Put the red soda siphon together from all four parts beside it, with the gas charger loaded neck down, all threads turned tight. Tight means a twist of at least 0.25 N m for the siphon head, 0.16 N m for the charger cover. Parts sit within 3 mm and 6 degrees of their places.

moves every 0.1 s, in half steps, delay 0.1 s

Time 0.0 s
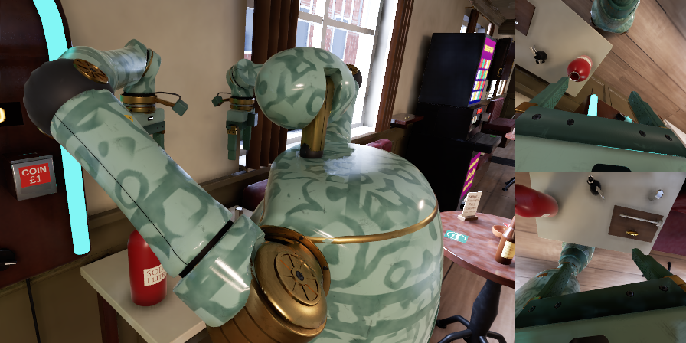C519 R490566486499600501529499596110e562511494 L442562419500600500471500404110e447515347

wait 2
R497500500500502503500
R493500501501504504500
R486502501502506509500
R478502502503508513500e502500499 L502498499
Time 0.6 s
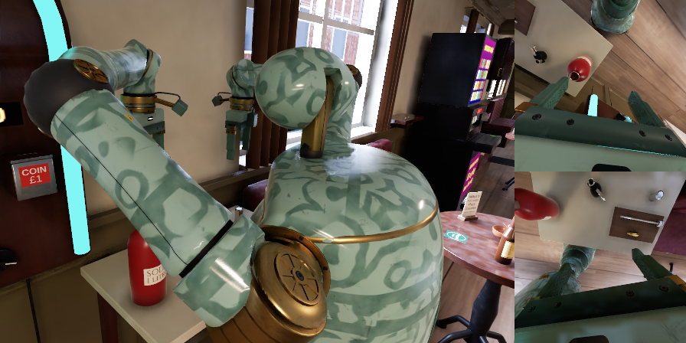C519 R488567486496600501532500595110e562512494 L442562419500600500471500404110e447515347

R473502501502510516500e503498498
R467500503503512520500e503500498
R461498505503514523500e504504502
R454496506502514529500e506504501
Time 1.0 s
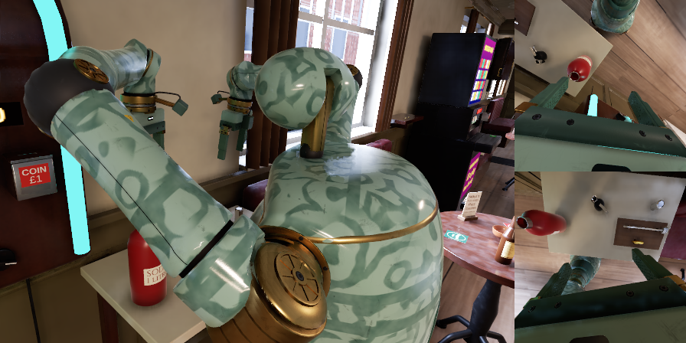C519 R483567486485599504538502592110e563511494 L442562419500600500471500404110e447515347

R446494506501514534500e507504502
R441488505502512539500e507506502
R436480502502512542500e507506502
R433474499500510546500e507506502
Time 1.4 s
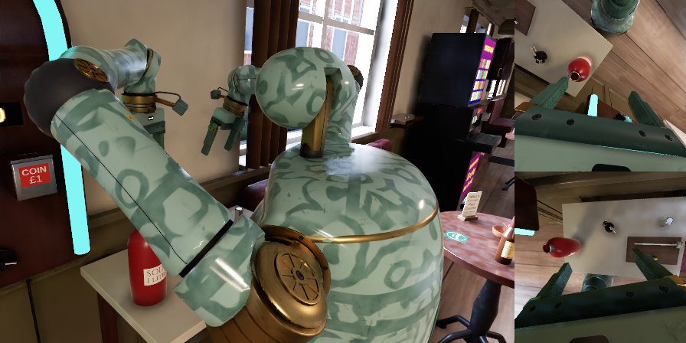C519 R469565488460591508546513588110e563512494 L442562419500600500471500404110e447515347

R429464494498506550500e510508503
R430456488495502552500e510508503
R432446481493498556500e510508503
R435436469491492557500e510508503
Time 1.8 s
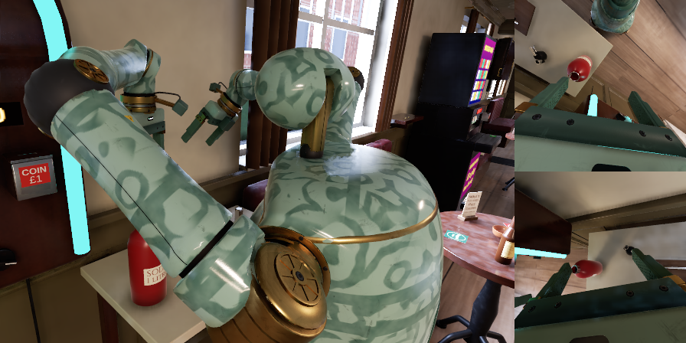C519 R455557486430571506540531586110e565513495 L442562419500600500471500404110e447515347

R441428457490486559500e510508503
R452424444487478558500e508510504
R465424436489470557500e508512507
R475440438496464551500e500516513
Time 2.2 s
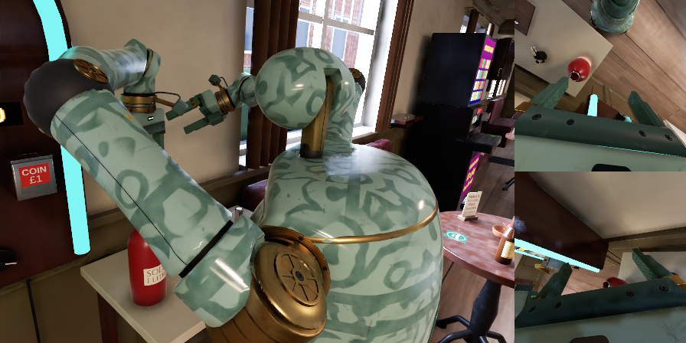C519 R445544477410543493516547587110e566514495 L442562419500600500471500404110e447515347

R481470449510460543500e488520520
R485494458523458536500e481524525
R495504461534456534500e480522523
R507504457546454533500e485514517
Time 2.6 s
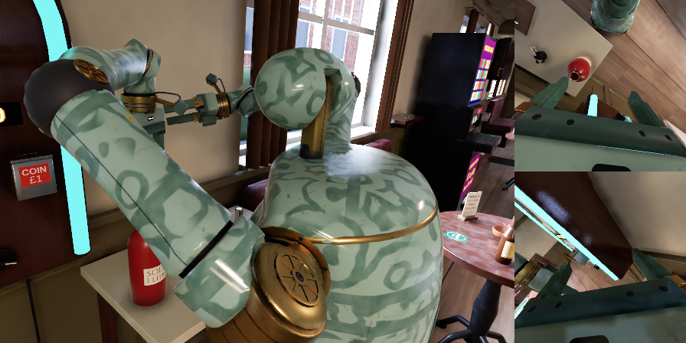C519 R441539466408517466473534590110e562518499 L442562419500600500471500404110e447515347

R521504448557452534500
R533510439564448537500
R545520437565444535500
R554536446566442530500e495492496
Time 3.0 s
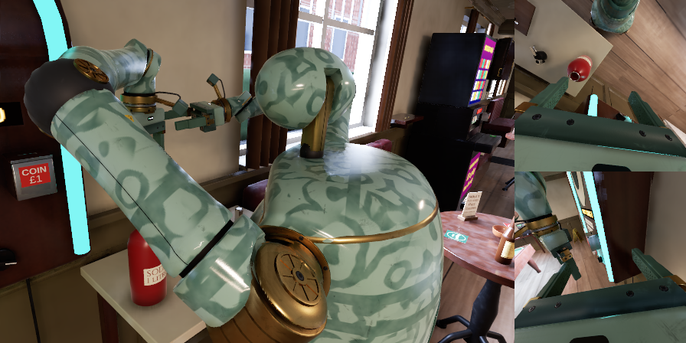C519 R448541454421516441439485577110e561518500 L442562419500600500471500404110e447515347

R563550454567440524500e495492496
R569564465563440519500e495494496
R571572480561442513500e495492496
R572574495558444506500e494492495
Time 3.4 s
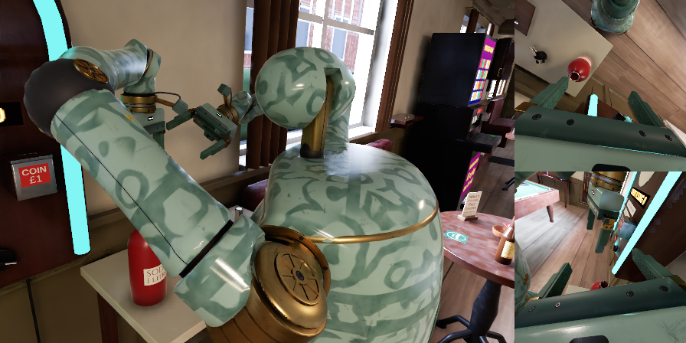C519 R459552447443534425421451537110e560517499 L442562419500600500471500404110e447515347

R570566509553450497500e495488494
R567554521549460485500e498486491
R559540533548472478500e500484490
R551532546549484475500e501486489
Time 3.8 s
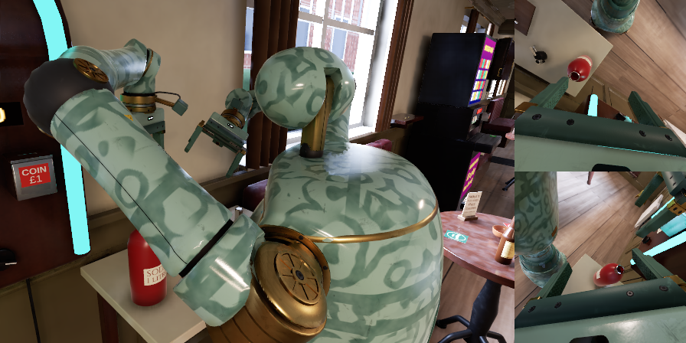C519 R475565451473567431413452488110e560515498 L442562419500600500471500404110e447514347

R544526557548492473500e503486488
R538520562546498474500e501486489
R533514565546502477500e501486489
R529506566544506481500e503488490
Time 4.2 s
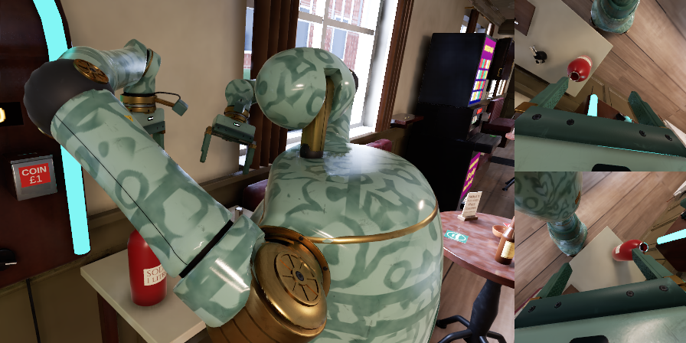C519 R483570464488589456407474473110e561513496 L442562419500600500471500404110e447515347

R523498563541510484500e503488490
R521494560537512486500e500490490
R517490555536512487500e500490490
R515488549530512490500e499492493
